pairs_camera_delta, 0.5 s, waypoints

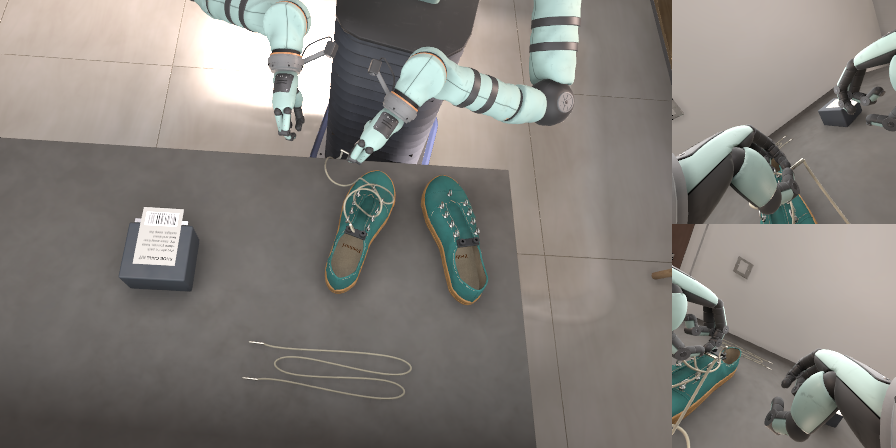R -76 -167 995, 17 76 63, -30 65 -70, 8, tips 15 25 91, 15 53 92, 5 37 62. L 29 -124 992, -49 46 74, 32 -69 64, 0, tips 15 -31 91, 16 -42 92, 5 -37 53. Base. Camera 1014, 6 -39 -92

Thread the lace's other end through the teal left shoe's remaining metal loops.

R: position x=+7 y=+21 z=+5 rotation rx=-6.1 ry=-3.2 rz=+1.7 grip=+1 thumb thumb_x=+0 thumb_y=-1 thumb_z=+0 index index_x=+1 index_y=+0 index_z=+0 middle middle_x=+0 middle_y=+0 middle_z=+0 | L: position x=-61 y=+4 z=+16 rotation rx=+13.8 ry=+5.7 rz=-2.7 thumb thumb_x=+1 thumb_y=-8 thumb_z=-5 index index_x=+1 index_y=+7 index_z=-5 middle middle_x=+0 middle_y=+0 middle_z=+0 | base forward=+0 left=+0 turn_left=+0.0
